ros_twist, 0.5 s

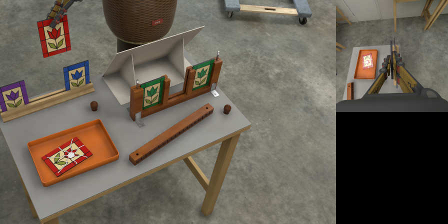R 416 -565 408, 6 -64 -77, -100 -4 -5, 5. Base. Camera 1641 -870 1354, -54 38 -75, 48 87 9

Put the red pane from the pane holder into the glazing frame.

twist: {linear: {x: 0.097, y: 0.197, z: 0.065}, angular: {x: 0.01, y: 0.01, z: -0.01}}
gripper: {position: 0.000}
cmd_vel: {linear: {x: 0.000, y: 0.000}, angular: {z: 0.000}}
